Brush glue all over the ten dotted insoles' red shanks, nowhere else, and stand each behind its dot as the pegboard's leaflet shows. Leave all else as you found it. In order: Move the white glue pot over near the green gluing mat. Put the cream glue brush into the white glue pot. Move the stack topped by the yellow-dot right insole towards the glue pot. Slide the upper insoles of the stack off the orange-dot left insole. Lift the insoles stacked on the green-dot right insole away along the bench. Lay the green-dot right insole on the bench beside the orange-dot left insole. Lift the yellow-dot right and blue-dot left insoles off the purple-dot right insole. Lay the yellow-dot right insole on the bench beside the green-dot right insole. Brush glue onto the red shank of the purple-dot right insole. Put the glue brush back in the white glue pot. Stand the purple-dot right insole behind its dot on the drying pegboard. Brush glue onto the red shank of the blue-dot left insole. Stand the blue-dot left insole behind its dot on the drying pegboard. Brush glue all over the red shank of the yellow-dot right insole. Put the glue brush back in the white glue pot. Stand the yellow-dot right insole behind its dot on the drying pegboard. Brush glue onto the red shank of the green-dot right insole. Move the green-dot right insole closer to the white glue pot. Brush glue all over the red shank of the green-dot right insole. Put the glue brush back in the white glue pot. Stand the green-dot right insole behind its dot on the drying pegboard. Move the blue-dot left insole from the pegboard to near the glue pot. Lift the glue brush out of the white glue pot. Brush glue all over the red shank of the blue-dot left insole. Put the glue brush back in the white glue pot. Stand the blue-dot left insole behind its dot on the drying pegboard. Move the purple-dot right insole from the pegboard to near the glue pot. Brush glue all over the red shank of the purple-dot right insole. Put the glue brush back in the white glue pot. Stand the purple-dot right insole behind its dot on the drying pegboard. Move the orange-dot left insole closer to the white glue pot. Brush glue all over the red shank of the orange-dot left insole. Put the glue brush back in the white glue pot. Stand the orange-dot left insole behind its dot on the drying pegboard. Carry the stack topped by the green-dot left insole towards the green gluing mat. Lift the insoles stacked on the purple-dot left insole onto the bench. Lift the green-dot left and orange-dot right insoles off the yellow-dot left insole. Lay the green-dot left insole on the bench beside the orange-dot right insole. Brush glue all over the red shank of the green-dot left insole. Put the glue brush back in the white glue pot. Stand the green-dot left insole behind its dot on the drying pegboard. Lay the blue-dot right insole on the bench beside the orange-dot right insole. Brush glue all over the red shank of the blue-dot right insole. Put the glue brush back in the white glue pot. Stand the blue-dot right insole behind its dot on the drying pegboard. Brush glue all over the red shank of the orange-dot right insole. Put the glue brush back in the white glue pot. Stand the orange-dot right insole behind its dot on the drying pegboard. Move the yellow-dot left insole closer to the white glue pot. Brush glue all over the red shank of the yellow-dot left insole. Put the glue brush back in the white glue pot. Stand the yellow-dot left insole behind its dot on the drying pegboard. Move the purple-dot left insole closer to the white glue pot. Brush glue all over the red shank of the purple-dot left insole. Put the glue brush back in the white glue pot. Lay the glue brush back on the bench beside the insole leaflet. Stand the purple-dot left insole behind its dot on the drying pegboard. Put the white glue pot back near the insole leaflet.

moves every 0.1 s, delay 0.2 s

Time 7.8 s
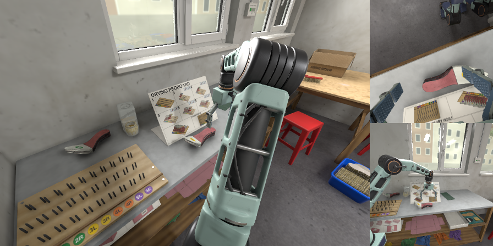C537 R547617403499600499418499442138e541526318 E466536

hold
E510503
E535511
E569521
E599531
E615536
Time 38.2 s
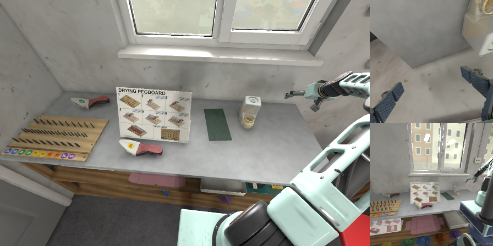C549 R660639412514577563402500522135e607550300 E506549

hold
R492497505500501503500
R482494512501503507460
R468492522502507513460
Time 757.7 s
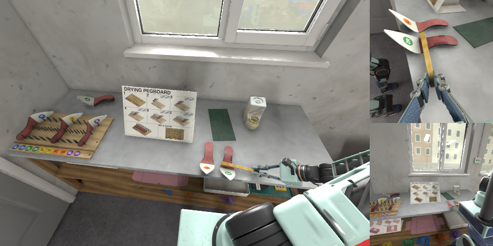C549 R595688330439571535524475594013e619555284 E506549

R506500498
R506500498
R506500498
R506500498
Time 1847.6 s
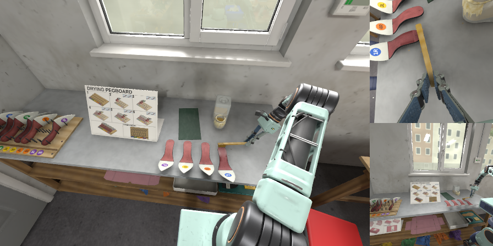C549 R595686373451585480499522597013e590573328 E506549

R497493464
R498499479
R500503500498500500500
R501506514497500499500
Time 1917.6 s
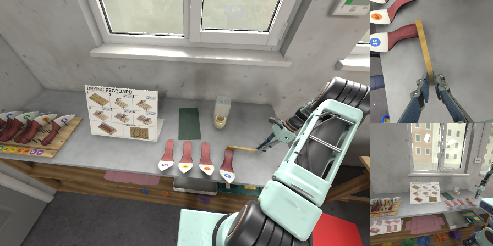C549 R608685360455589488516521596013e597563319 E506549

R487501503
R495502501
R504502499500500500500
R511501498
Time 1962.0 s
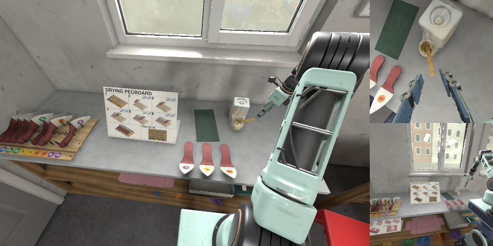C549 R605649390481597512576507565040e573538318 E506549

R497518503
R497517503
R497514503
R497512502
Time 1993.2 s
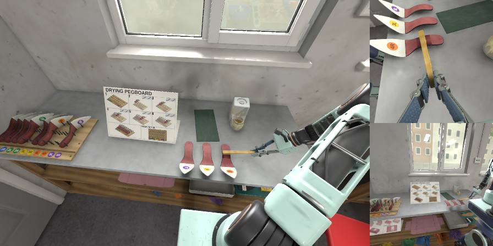C549 R596683354438578509504492600013e605558309 E506549

R515501499499500499500
R527500499
R534500500
R531501498502500500500
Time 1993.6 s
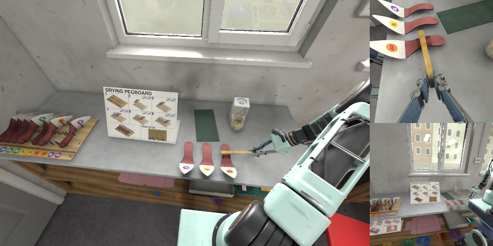C549 R598684354439579509504492600013e604557309 E506549

R508500485511500499500
R484498473518500498500
R483497478513500498500e511479467
R494499492504500500500e505495487
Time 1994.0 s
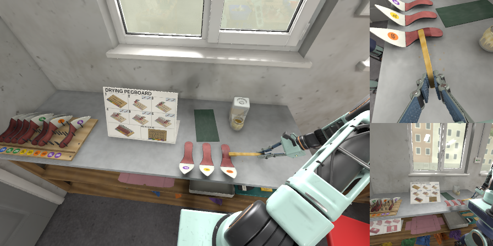C549 R605684349439578517504482598013e609560305 E506549

R499501500e501501499
hold
R498500498
R491505489496500500500
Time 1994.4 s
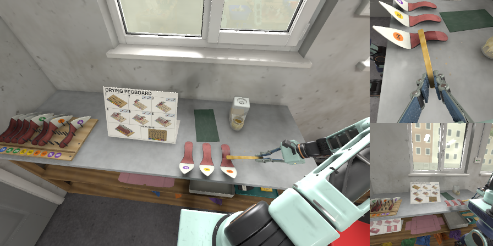C549 R602683346440577523504475597013e612554296 E506549

R482508482492500500500
R476506487493500499500
R477503496
R486502500
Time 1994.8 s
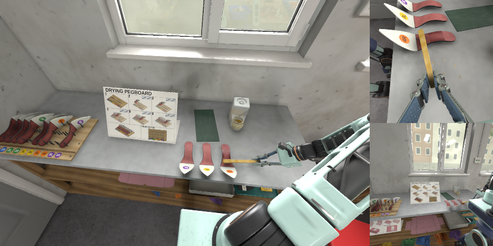C549 R598685342440578518504480598013e611553298 E506549

R499502500500500500500
R512501500
R520500499
R524500498500500499500
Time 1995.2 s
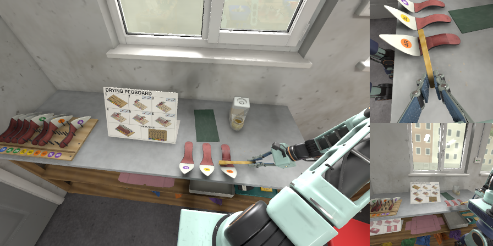C549 R593687340441579516504483598013e609552299 E506549

R521500498
R503498500
R485497502
R475498502
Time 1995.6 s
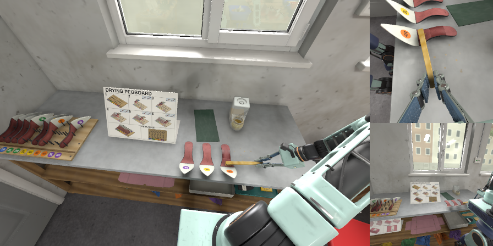C549 R601686340441579516504483598013e611554299 E506549

R475500501
R486502501500500500500
R499502500
R511501499500500500500
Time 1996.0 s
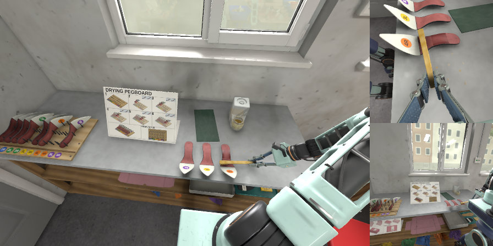C549 R592686340442580516504483598013e608551299 E506549

R520501499
R524500499500501499500
R521500498
R504498499
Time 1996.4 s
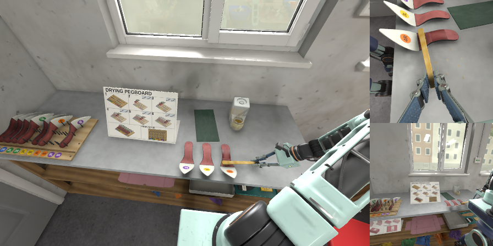C549 R598687340442580516504483598013e609552299 E506549

R484497501
R475498502
R476500502
R486502501
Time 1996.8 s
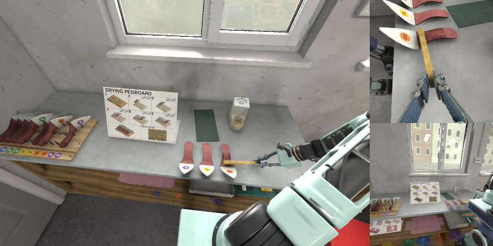C549 R597686340443581517504482598013e609552299 E506549

R499502500
R511501499500500500500
R520500499500500499500
R524500498
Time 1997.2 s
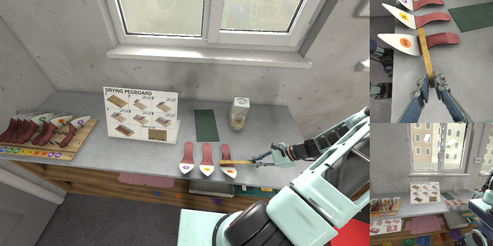C549 R593686340443581517504483598013e608550299 E506549

R521500498500500499500
R504499500
R484497501
R474498502
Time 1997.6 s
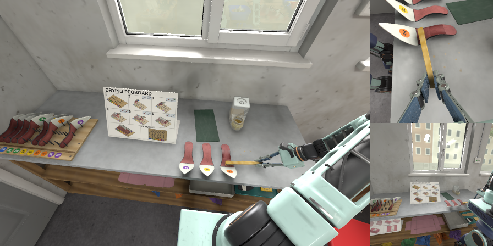C549 R602686340444581517504482598013e609552299 E506549

R476500502
R486502501
R499503500500500500500
R511501499
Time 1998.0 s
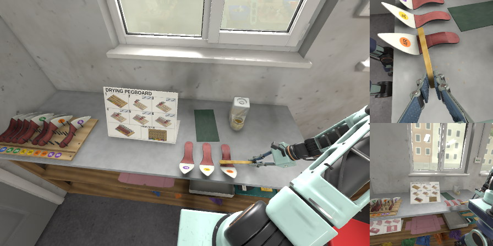C549 R592686340445582517504482598013e607549299 E506549

R520500498
R524500498500500499500
R521500499
R504498500
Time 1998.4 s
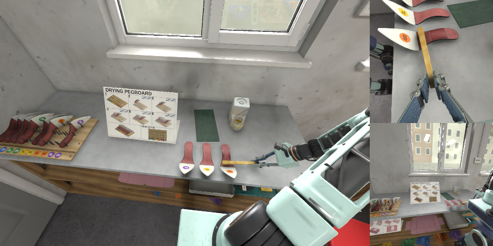C549 R596686340445582517504482598013e608550299 E506549

R485497501
R475498502
R476500502
R486502501500500500500
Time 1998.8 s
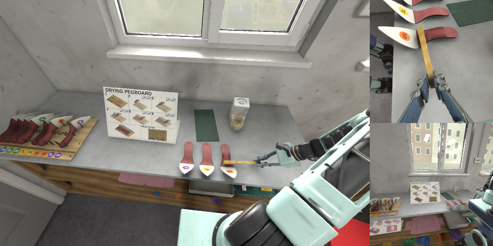C549 R597686340446582517504482598013e608550299 E506549

R499502500
R511501499500500500500
R520501499
R524500499500500499500
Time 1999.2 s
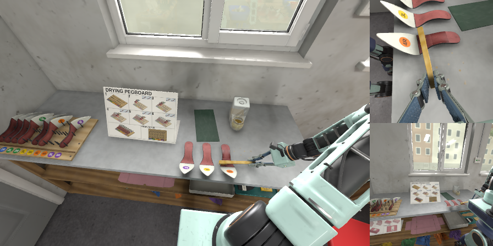C549 R593686340446582517504482598013e606549300 E506549

R521500498
R503498499
R484497501
R475498502
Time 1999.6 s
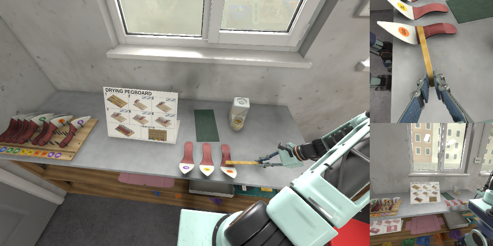C549 R602686340447583517504482598013e608551299 E506549

R476500502
R486502501500500500500
R498502500
R511501499500500500500
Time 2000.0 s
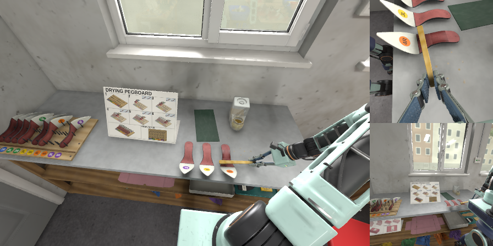C549 R593686340447583517504482598013e606548300 E506549

R520500499
R524500498500500499500
R522500498
R504499500500501499500
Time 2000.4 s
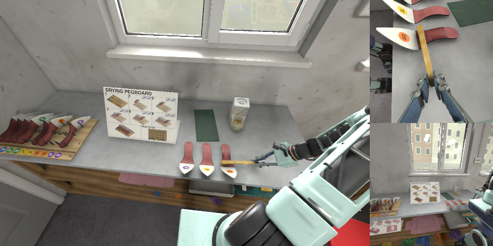C549 R598686340447583517504482598013e607549299 E506549

R484497501
R474498502
R476500502
R486502501
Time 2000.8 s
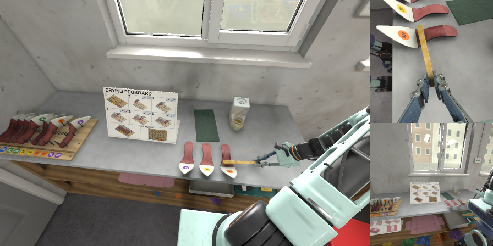C549 R597686340449584518504482598013e607548299 E506549

R499502500
R511501499500500500500
R520501499
R522500499500500499500
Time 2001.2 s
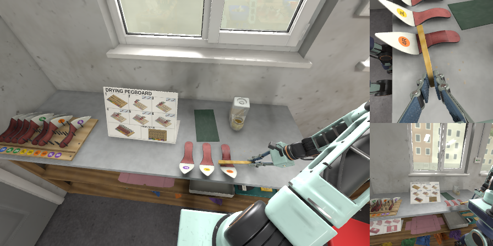C549 R593686340449584517504482598013e605547300 E506549

R520500499
R512500499
hold
hold
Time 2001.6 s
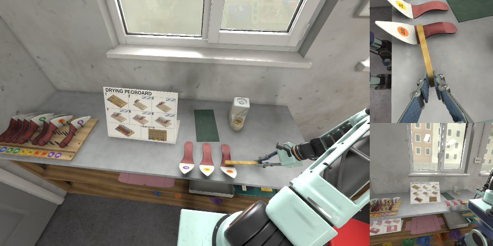C549 R601686340450585517504482598013e607549299 E506549

hold
hold
R491498500
R481497501
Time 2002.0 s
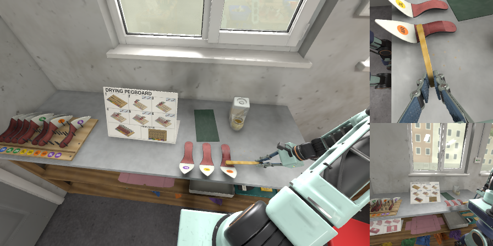C549 R602686340450585517504482598013e607549299 E506549

R476498502
R478500501
R487502500
R499502500500500500500
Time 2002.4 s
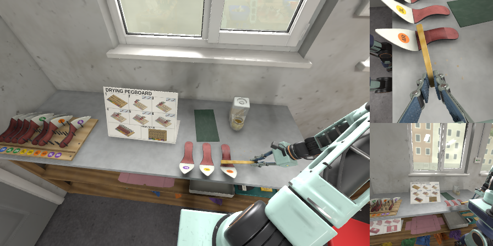C549 R594686340450585517504482598013e605547300 E506549

R511501500
R520500499500500499500
R523500498
R521500498
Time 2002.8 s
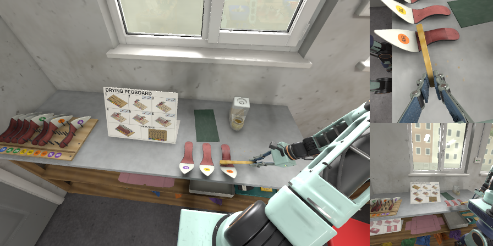C549 R595686340450585517504482598013e605547300 E506549

R504498499
R485497501
R475498503500500499500
R476501502
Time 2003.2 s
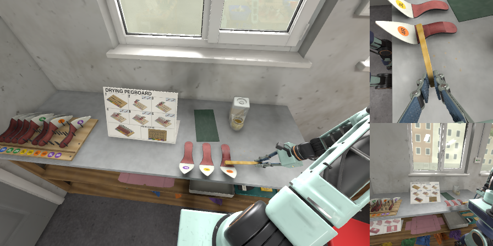C549 R599686340451585518504482598013e606548299 E506549

R486502501
R499502500500500500500
R511501499
R519500499500500499500
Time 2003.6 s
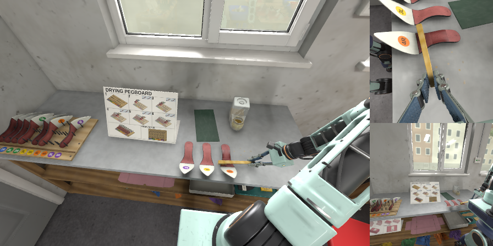C549 R592686340452586517504482598013e604545300 E506549

R524500499
R521500498
R504498499
R485497501500501499500
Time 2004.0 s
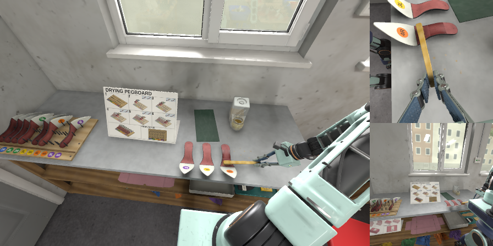C549 R600686340452586517504482598013e605547300 E506549

R475498502
R475500501
R486502501
R498503500
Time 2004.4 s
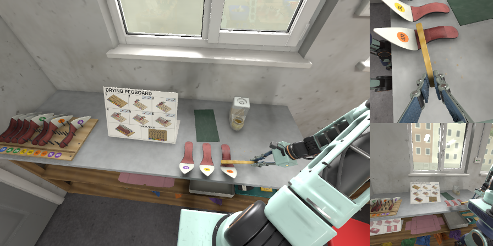C549 R594685340453587518504482598013e604545300 E506549

R511501500
R520500499500500499500
R524500498
R522500498
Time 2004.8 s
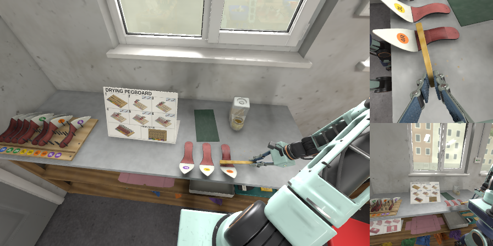C549 R595686340453587518504482598013e603545300 E506549

R504498500
R484497501
R475498502
R476500502
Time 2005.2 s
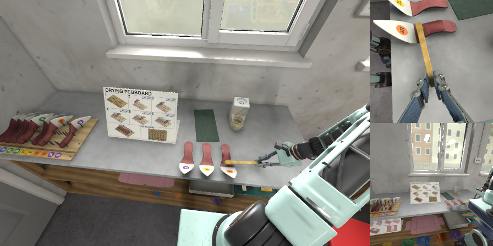C549 R599686340454587518504482598013e605546299 E506549

R486502501500500500500
R498502500
R511501499500500500500
R520501498
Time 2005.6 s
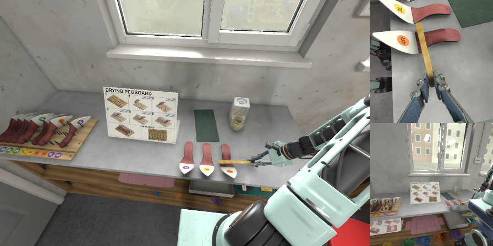C549 R592686340455587518504482598013e602544300 E506549

R524500498500500499500
R521500499
R504498500
R485497501
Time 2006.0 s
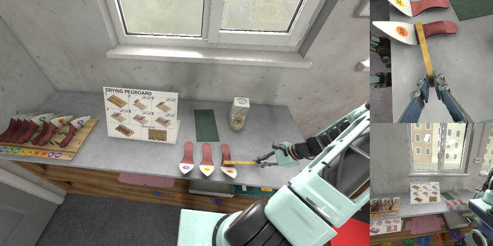C549 R600686340455588518504482598013e604545300 E506549

R475498502e494492499
R475500502e495495500
R487502501e498498501
R499502500500500500500e500501501
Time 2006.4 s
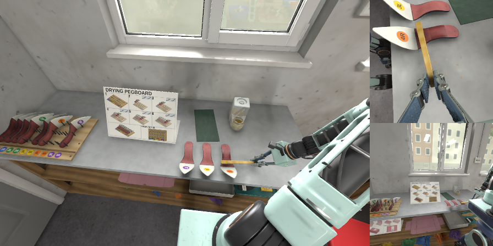C549 R594685340456588518504482598013e603544299 E506549

R511501499e503503499
R519500498500500499500e504503498
R524500498e505504498
R521500499e505505499
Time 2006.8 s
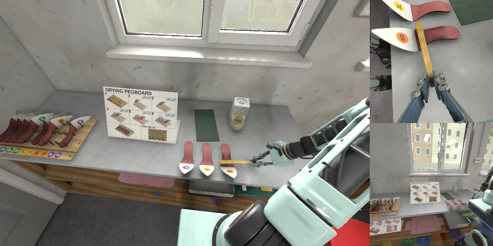C549 R593686340456588518504482598013e603544300 E506549

R504499500e500499499
R485497501500501499500e494493500
R475498502e492491501
R475500501
